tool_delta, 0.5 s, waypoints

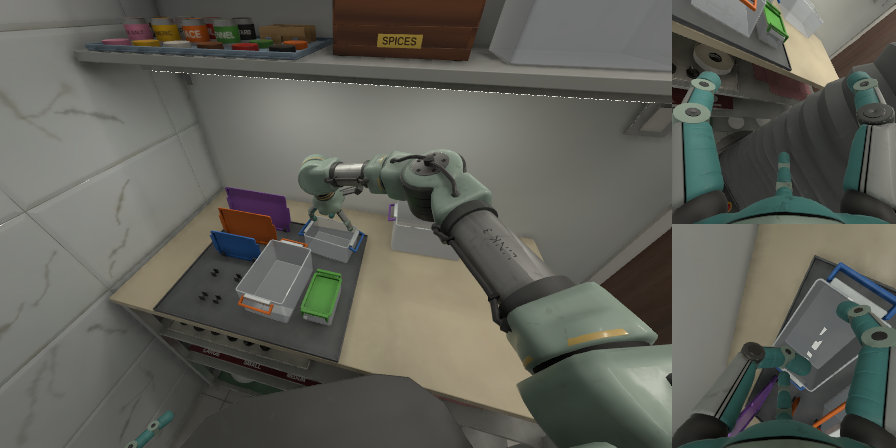R -1 504 616, 19 87 46, -33 50 -80, 93, tips 0 22 113, 62 35 147, -61 36 147. L -240 527 36, 69 32 64, 44 -90 -2, 142, tips 0 82 147, 71 -41 147, -71 -41 147. Base. Camera 639, 0 67 74, 100 0 0

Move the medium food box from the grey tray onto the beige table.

R499521535500500500501t500500503i499500500m500500500 L500500500500500500500 B500500500
